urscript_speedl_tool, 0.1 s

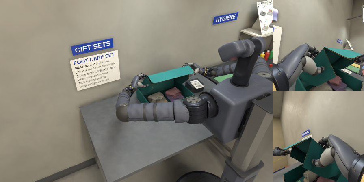R 355 756 1295, -89 24 -38, -44 -65 62, 56, tips 15 11 125, 21 82 125, 4 82 125, -12 83 122, -27 85 109. L 47 750 1171, 81 36 46, 13 65 -75, 43, tips 14 -18 124, 21 -76 126, 4 -75 125, -13 -73 122, -27 -73 109. Base. Camera 1809, -2 58 81, 100 3 0

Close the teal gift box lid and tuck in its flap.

speedl(in_tool([-0.003, -0.051, 0.011, -0.02, -0.02, -0.25]), a=5) # right
rq_move(113) # right
set_thumb([0.000, 0.000, 0.000]) # right
set_index([0.000, 0.000, 0.000]) # right
set_middle([0.000, 0.000, 0.000]) # right
set_ring([0.000, 0.000, 0.000]) # right
set_little([0.000, 0.000, 0.000]) # right
speedl(in_tool([-0.006, 0.045, 0.009, 0.12, -0.02, 0.24]), a=5) # left
rq_move(143) # left
set_thumb([0.000, 0.000, 0.000]) # left
set_index([0.000, 0.000, 0.000]) # left
set_middle([0.000, 0.000, 0.000]) # left
set_ring([0.000, 0.000, 0.000]) # left
set_little([0.000, 0.000, 0.000]) # left
set_base([0.000, 0.000, 0.00])
